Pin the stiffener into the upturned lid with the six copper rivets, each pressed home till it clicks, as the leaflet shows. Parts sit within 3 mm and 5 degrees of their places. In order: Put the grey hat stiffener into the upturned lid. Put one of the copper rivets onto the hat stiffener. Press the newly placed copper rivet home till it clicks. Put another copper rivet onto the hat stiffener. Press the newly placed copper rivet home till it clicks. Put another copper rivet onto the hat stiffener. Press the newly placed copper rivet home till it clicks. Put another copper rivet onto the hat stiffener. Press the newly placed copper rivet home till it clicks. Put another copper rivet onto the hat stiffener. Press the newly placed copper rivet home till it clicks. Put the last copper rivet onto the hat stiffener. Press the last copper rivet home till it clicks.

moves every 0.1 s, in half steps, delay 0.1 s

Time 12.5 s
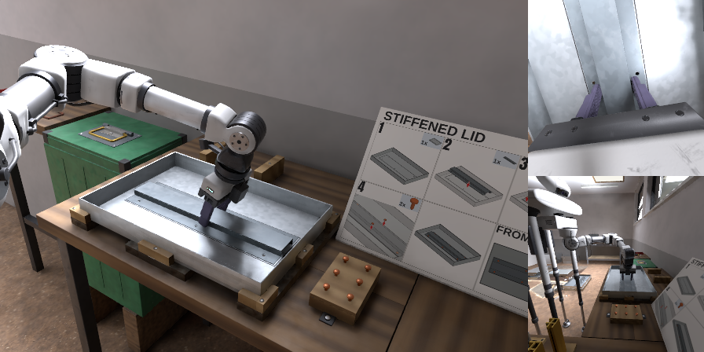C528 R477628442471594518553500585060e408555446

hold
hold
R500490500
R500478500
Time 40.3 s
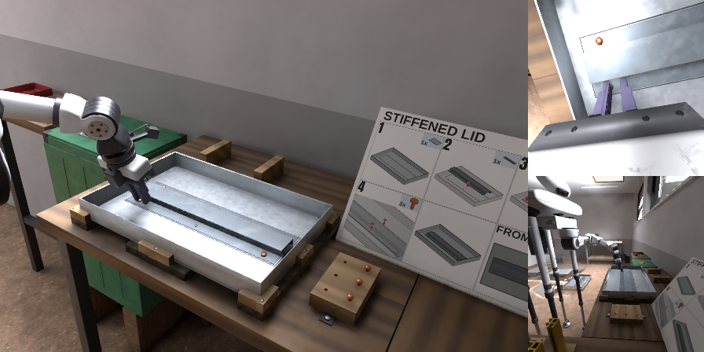C528 R435628456518594529584500447016e342555413

R503532503
hold
hold
R501510503
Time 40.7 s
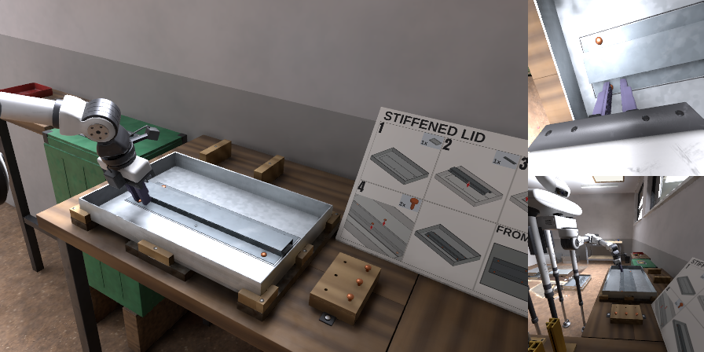C528 R435629456518594530584501446016e342555413

R500490500
R502464501
R506444496
R529454481
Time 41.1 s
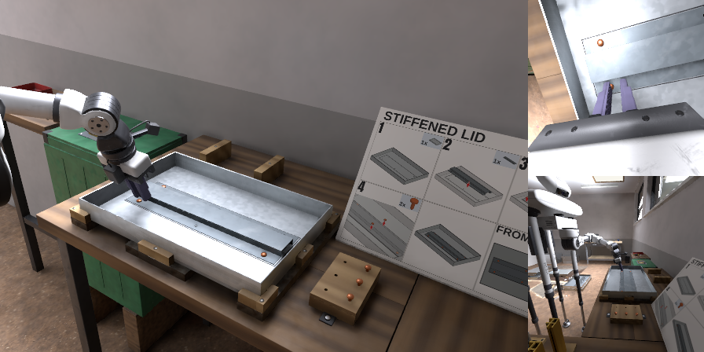C528 R436624456518594529584500447016e342553413

R557480462
R582494447
R591494438500500500503
R595494435
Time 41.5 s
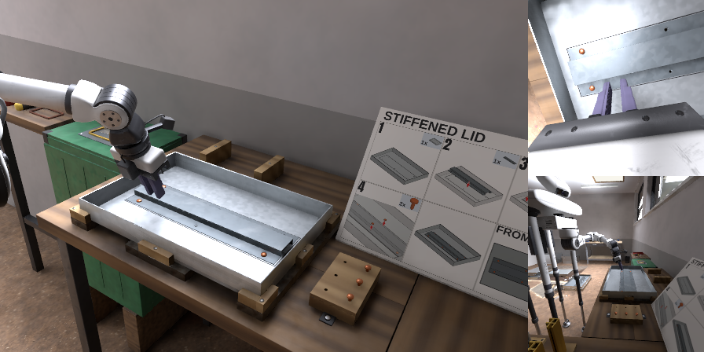C528 R448620449518594529584500446016e348550419

R595494433501500498500
R595494435
R595494435
R595494435
